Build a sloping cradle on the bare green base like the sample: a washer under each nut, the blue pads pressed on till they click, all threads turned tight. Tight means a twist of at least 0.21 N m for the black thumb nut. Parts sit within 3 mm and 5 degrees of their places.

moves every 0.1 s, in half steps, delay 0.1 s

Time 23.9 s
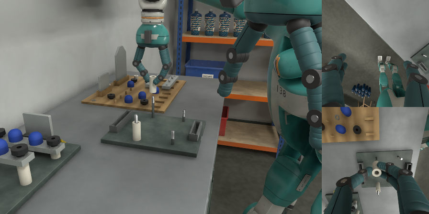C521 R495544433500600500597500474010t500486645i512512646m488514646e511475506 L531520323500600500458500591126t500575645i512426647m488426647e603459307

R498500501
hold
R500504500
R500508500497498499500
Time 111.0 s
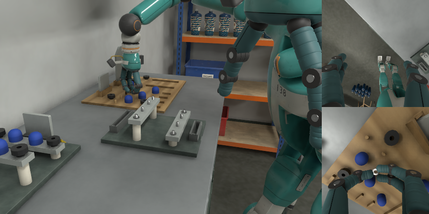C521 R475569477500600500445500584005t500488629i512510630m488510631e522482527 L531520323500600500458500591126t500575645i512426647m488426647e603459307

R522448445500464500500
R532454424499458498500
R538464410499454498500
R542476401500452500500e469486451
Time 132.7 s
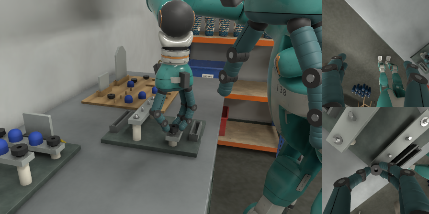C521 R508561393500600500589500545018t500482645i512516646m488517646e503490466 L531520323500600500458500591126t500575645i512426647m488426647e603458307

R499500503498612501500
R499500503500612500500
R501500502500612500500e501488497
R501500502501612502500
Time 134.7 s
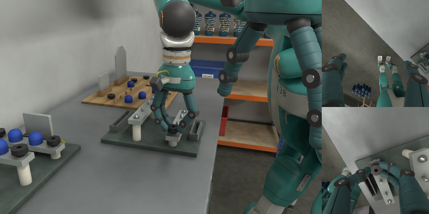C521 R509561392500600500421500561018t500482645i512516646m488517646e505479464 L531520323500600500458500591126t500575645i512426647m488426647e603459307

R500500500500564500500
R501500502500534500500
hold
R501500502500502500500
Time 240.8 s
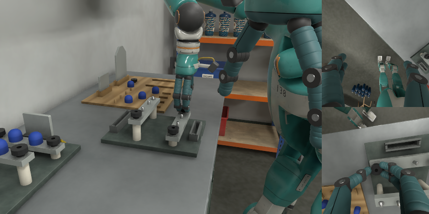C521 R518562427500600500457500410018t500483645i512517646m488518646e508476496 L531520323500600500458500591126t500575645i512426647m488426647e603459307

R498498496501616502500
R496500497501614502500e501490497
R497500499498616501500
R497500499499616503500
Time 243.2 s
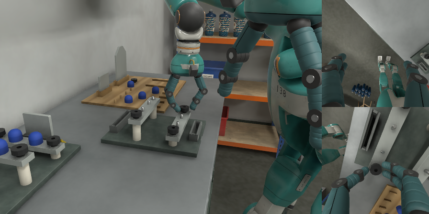C521 R518562426499600500404499472030t500476645i512523647m488523646e508475495 L531520323500600500458500591126t500575645i512426647m488426647e603459307

R499500503500392500500
R498498501500390500500
R498500501502392499500
R498500501502392499500
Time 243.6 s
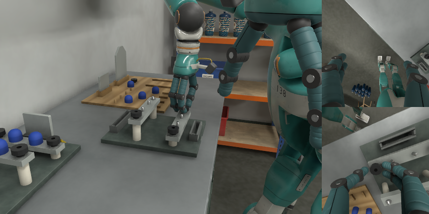C521 R518561427499600500455500411031t500475645i512523647m488523646e508476496 L531520323500600500458500591126t500575645i512426647m488426647e603459307

R497500499500390500500e500502500
R497500499500390500500
R497500499500392500500
R499502498502392499500e497506499
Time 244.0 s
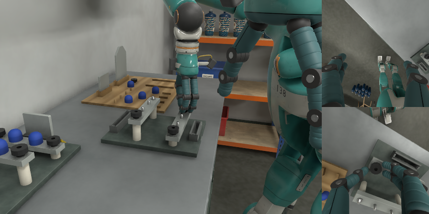C521 R517561427499600500536500407031t500475645i512523647m488523646e508477497 L531520323500600500458500591126t500575645i512426647m488426647e603459307

R499500498502392499500
R499498498502392499500e499500498
R500500500499392498500
R499500498499392498500
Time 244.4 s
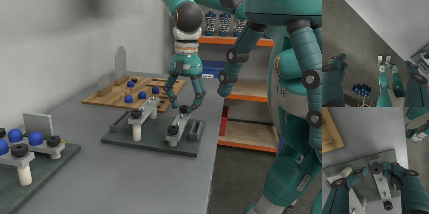C521 R517561426499600500593501463031t500475645i512523647m488523646e507478496 L531520323500600500458500591126t500575645i512426647m488426647e603459307

R499500498500392500500e499502498
R501500497500392500500
R504500498500392500500
R502500499500390500500e499504498
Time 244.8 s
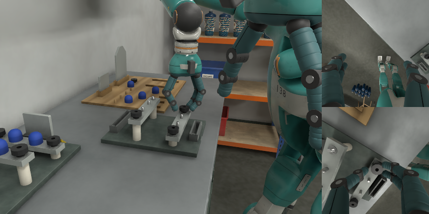C521 R517561426500600500590500543031t500475645i512523647m488523646e507479497 L531520323500600500458500591126t500575645i512426647m488426647e603459307

R500500500502390499500
R502500499500396500500
R502500499500414500500e500500500
R500500500500438500500
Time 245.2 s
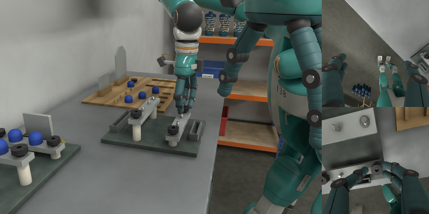C521 R517562426500600500531500595031t500475645i512523647m488523646e507480497 L531520323500600500458500591126t500575645i512426647m488426647e603459306

R500500500500468500500
R500500500500490500500
hold
R500500500
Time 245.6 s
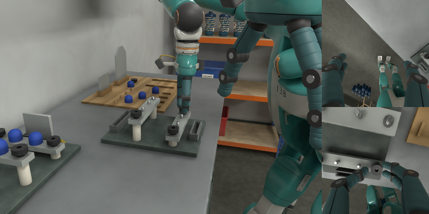C521 R517562426500600500502500600031t500475645i512523647m488523646e507480497 L531520323500600500458500591126t500575645i512426647m488426647e603459307

hold
hold
hold
R500502500
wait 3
Rt500505500i500495500m500495500
hold
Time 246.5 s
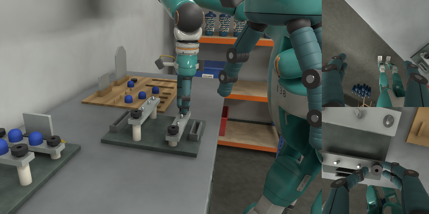C521 R517562426500600500502500600031t500475645i512523647m488523646e507480497 L531520323500600500458500591126t500575645i512426647m488426647e603459307

Rt500505500i500495500
Rt500505500i500495500m500501500
Rt500503499i500497499m500497499
Rt500514494i500489496m500488496
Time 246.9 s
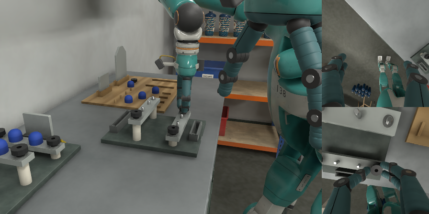C521 R517562426500600500502500600022t500481646i512519647m488521647e507480497 L531520323500600500458500591126t500575645i512426647m488426647e603459307

Rt500523488i500481492m500479492
Rt500519491i500484494m500483494
R500500500500514500500t500520491i500484494m500483494
R500498500500540500500t500520491i500483494m500482494
R500498500500566500500t500521490i500483493m500481493
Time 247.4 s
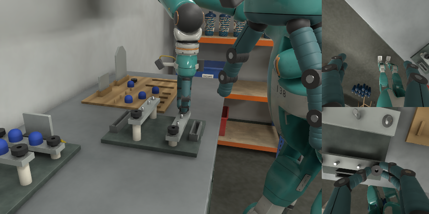C521 R517562426500600500506500600018t500483644i512517646m488519646e507480497 L531520323500600500458500591126t500575645i512426647m488426647e603459307

R500500500500588500500e502492499
R500500500498600501500t500523489i500482492m500480492
R500498500498604501500t500524488i500481492m500479492
R500498500500604500500t500527486i500478490m500477490
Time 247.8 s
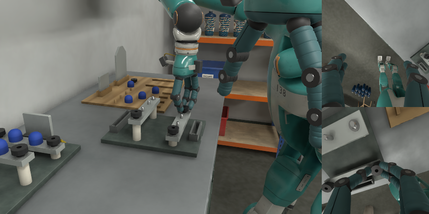C521 R517562426500600500563500578017t500483644i512517646m488519646e507480497 L531520323500600500458500591126t500575645i512426647m488426647e603459307

R500498500500604500500e501494497
R500498500499604503500i500479491
R500498500499604503500t500526487
R500498500498604501500e503494496
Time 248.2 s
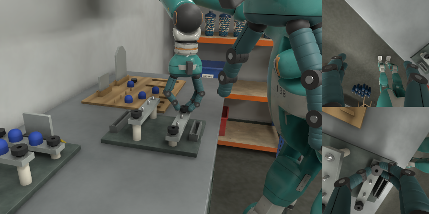C521 R517562427500600500600500510017t500483644i512516646m488518646e507479497 L531520323500600500458500591126t500575645i512426647m488426647e603459306

R501498497500604500500
R501498497500604500500
R499498498498604501500e503492501
R499498498499598503500
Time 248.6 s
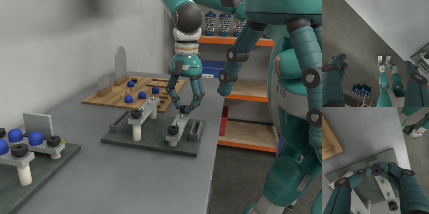C521 R517562427500600501577500436017t500483644i512516646m488518646e507478497 L531520323500600500458500591126t500575645i512426647m488426647e603459306

R499498498501586502500
R499500498500570500500
R497500499498554501500t500526487i500480492m500478491e502494499
R497498499499546503500
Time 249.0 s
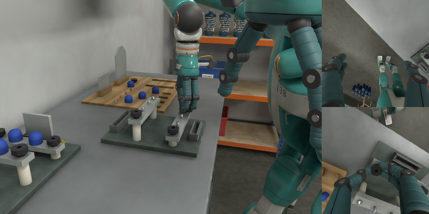C521 R518562427500600500522500403017t500483644i512516646m488518646e507478497 L531520323500600500458500591126t500575645i512426647m488426647e603459307

R497498499501544502500
R496498497500544500500
R497498499500544500500
R497498499500544500500
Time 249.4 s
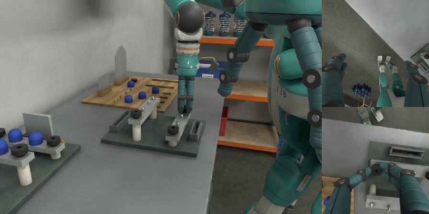C521 R518562427500600500488500401017t500483645i512516646m488518646e508477496 L531520323500600500458500591126t500575645i512426647m488426647e603459306

R497500499501544502500
R497498499499544503500e502494499
R497498499498544501500t500525488i500481492m500479492
R497500499500542500500
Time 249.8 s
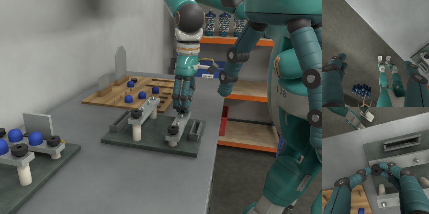C521 R518562427500600500456500410017t500483645i512516646m488518646e508476496 L531520323500600500458500591126t500575645i512426647m488426647e603459306

R497498499500544500500
R497498499500544500500
R497500499501544502500i500482492m500480492e501492497
R498498501501544502500t500524488
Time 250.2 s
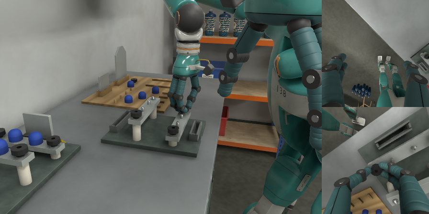C521 R518562427500600500429500430017t500483645i512516646m488518646e508476496 L531520323500600500458500591126t500575645i512426647m488426647e603459307

R498498501500544500500
R496500502500536500500
R496498502500526500500
R498498501500518500500
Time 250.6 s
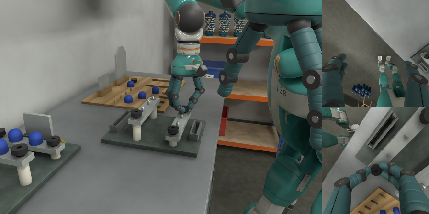C521 R518562427500600500411500454017t500483645i512516646m488518646e508476496 L531520323500600500458500591126t500575645i512426647m488426647e603459307

R498500501500514500500
R498500501501514502500
R498498501501516502500
R496498502500516500500
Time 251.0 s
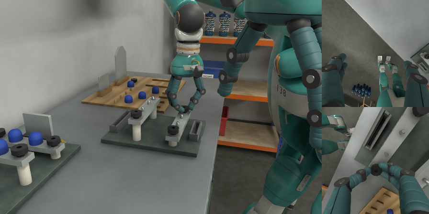C521 R518562426500600500406499466017t500483645i512516646m488518646e508476496 L531520323500600500458500591126t500575645i512426647m488426647e603459307

R496498502500514500500
R498498501500514500500
R498498501500516500500e502492499
R499500503500516500500
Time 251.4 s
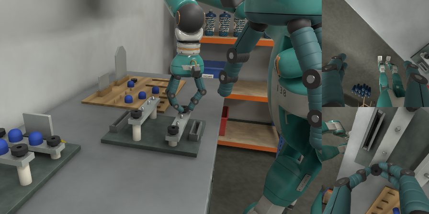C521 R518562426500600500403500476017t500483645i512516646m488518646e508476496 L531520323500600500458500591126t500575645i512426647m488426647e603459307

R499498503501514502500
R499498503500514500500
R500500500500494500500
hold
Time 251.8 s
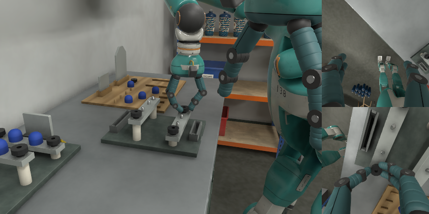C521 R518562426500600500401499487017t500483645i512515646m488518646e508475495 L531520323500600500458500591126t500575645i512426647m488426647e603459307

hold
hold
hold
R500500500500526500500
R500500500500548500500
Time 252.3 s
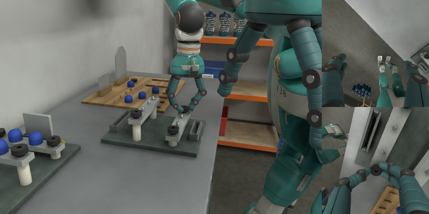C521 R518562426499600500402499482017t500483645i512515646m488518646e508475495 L531520323500600500458500591126t500575645i512426647m488426647e603459307

R500500500500548500500
R500500500500538500500
R501500502500524500500i500484493m500479491
hold
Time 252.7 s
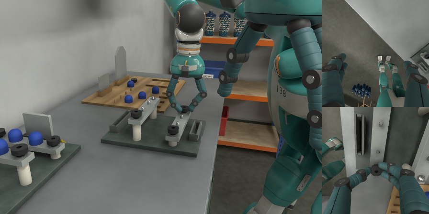C521 R518562426499600500401499514017t500483645i512515646m488519646e508475495 L531520323500600500458500591126t500575645i512426647m488426647e603459307

hold
Rt500519492i500488496m500483494
R501498502t500506498i500496499m500494499
R501494502t500499500i500501500m500501500
R501490502t500498500i500502500m500502500
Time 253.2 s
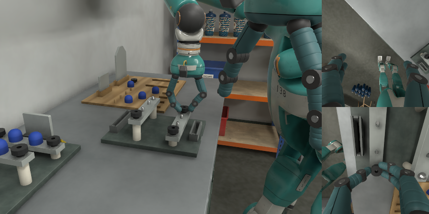C521 R518562426499600500402499517018t500483645i512516646m488519647e508475495 L531520323500600500458500591126t500575645i512426647m488426647e603459307

R500476504t500497499i500503499m500503499e508482507
R496462511500498500500t500496499i500503499m500504499
R485464537500486500500t500494500i500507500m500504500
R472478565499474498500t500495501
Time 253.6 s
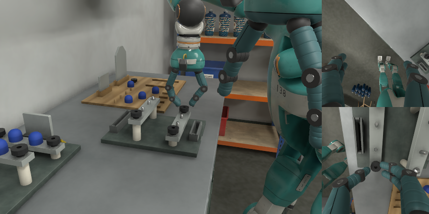C521 R518557427499600500402499517024t500479644i512519646m488522646e509472497 L531520323500600500458500591126t500575645i512426647m488426647e603459307

R460488591499462498500t500496501
R455494607502454499500
R453496613502452499500
R451498613500450500500
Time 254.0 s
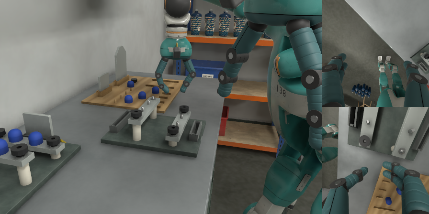C521 R510554445500600499400500491033t500474645i512524646m488525647e518474517 L531520323500600500458500591126t500575645i512426647m488426647e603459307

R451500613500450500500
R451502613502450499500
R451500613502450499500
R450500614500448500500
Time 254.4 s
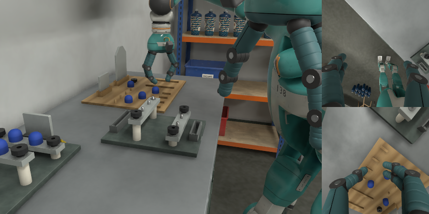C521 R499554471501600499411500455034t500474645i512525646m488525647e532477536 L531520323500600500458500591126t500575645i512426647m488426647e603459307

R451500612500450500500
R450500614501450502500
R451500613501448502500
R451502613500448500500
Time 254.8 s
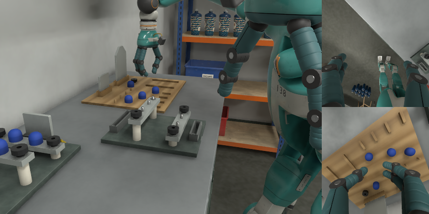C521 R488553496501600499433500426034t500474645i512525646m488525647e543478544 L531520323500600500458500591126t500575645i512426647m488426647e603459307

R451506609502450499500
R454512601503456501500
R462522586501468502500
R473530567500482500500
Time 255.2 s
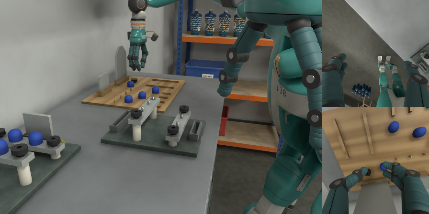C521 R477555520501600500464500407034t500474645i512525646m488525647e545478545 L531520323500600500458500591126t500575645i512426647m488426647e603459307

R483534542
R492532520501498502500
R496520506
hold
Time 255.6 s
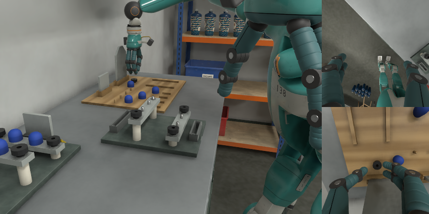C521 R473562531501600500472500404034t500474645i512525646m488525647e542480544 L531520323500600500458500591126t500575645i512426647m488426647e603459307

hold
R500500500
hold
R499506498t500502500i500499500m500498500
R497514495t500506499i500496500m500495499
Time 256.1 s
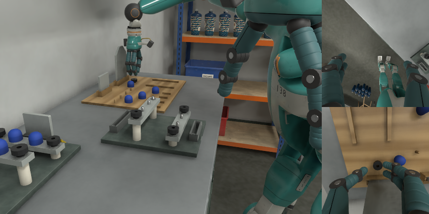C521 R472563531500600500472500404034t500474645i512525646m488525647e542480544 L531520323500600500458500591126t500575645i512426647m488426647e603459307

R496522496t500502500i500499500m500498500
R496530497501498502500t500499500m500501500
R499530498
R500522500500500500500
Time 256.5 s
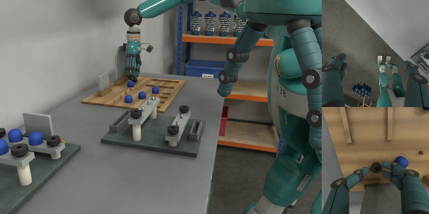C521 R472568530500600500473500404030t500476645i512523646m488523646e540481543 L531520323500600500458500591126t500575645i512426647m488426647e603459307

R500514500
hold
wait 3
Rt500503500i500497500m500496500
Rt500510500i500496500m500490500
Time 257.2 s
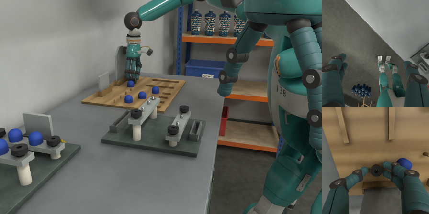C521 R472571530500600500472500404032t500475645i512523646m488524646e539481542 L531520323500600500458500591126t500575645i512426647m488426647e603459307

Rm500495500
Rt500504500i500496500m500495500
Rt500498500i500496501m500500499
hold
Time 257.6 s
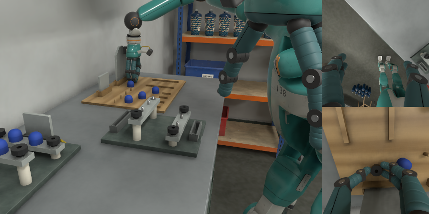C521 R472571530500600500472500404022t500481646i512519646m488520647e539481542 L531520323500600500458500591126t500575645i512426647m488426647e603459307

Rt500501499i500499500m500499499
Rt500510497i500496498m500493499
Rt500518493i500490495m500487496
Rt500522491i500485494m500482494
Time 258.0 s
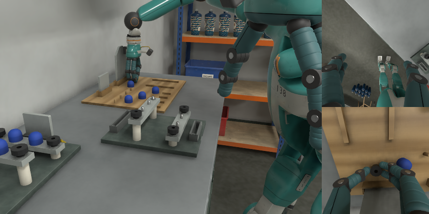C521 R472571530500600500472500404020t500481645i512517646m488520647e539481542 L531520323500600500458500591126t500575645i512426647m488426647e603459307

R500498500m500481493
R500480500
R503460496t500513495i500492497m500485495
R512444483
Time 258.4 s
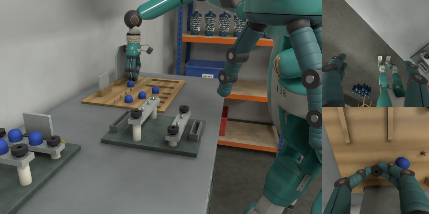C521 R472568530500600500472500404017t500483645i512515645m488519647e540481543 L531520323500600500458500591126t500575645i512426647m488426647e603459307

R523440466500498500500
R537446444500492500500
R546458426501480497500
R547474423501452497500t500514494m500485494
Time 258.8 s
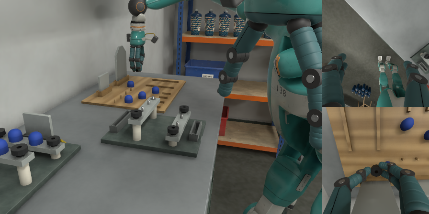C521 R478556520499600500477500403018t500482645i512515645m488519647e546478545 L531520323500600500458500591126t500575645i512426647m488426647e603459307

R542488432499426498500
R538494437497414499500t500513495i500493498m500485495
R537494435497410499500
R536496433499410498500t500515494i500491497m500484494
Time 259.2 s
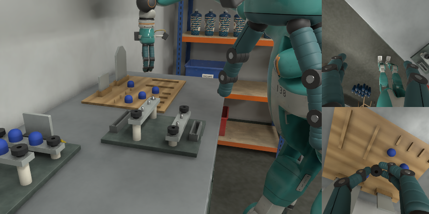C521 R487553505500600500533500405018t500482645i512515646m488519647e548477546 L531520323500600500458500591126t500575645i512426647m488426647e603459307

R531498433500412500500t500517493i500489496m500482493
R528498430499412498500t500513495i500492497m500485495
R525496429499410498500
R520496428499410498500
